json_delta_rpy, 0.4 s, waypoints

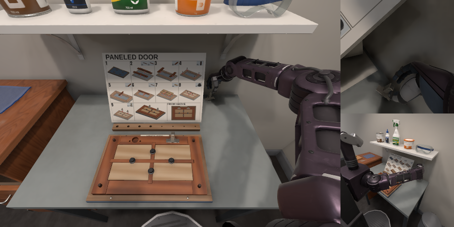R 648 -321 73, 0 0 -100, 100 8 0, 26, tips 12 20 104, 20 58 105, 5 59 105, -8 34 56, -18 32 50. Base. Camera 129 -16 517, 66 -12 -74, -17 -98 0

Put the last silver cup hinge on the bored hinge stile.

{"arm": {"position": {"x": 3.4, "y": -1.0, "z": -3.9}, "rotation": {"roll": 0.3, "pitch": -4.6, "yaw": 0.0}, "thumb": {"thumb_x": 0.2, "thumb_y": 0.4, "thumb_z": 0.0}, "index": {"index_x": 0.0, "index_y": 0.1, "index_z": 0.0}, "middle": {"middle_x": 0.0, "middle_y": -0.5, "middle_z": 0.0}, "ring": {"ring_x": -0.1, "ring_y": 0.4, "ring_z": -0.6}, "little": {"little_x": 0.2, "little_y": 0.0, "little_z": 0.0}}, "base": {"forward": -0.1, "left": 0.0, "turn_left": 0.0}}
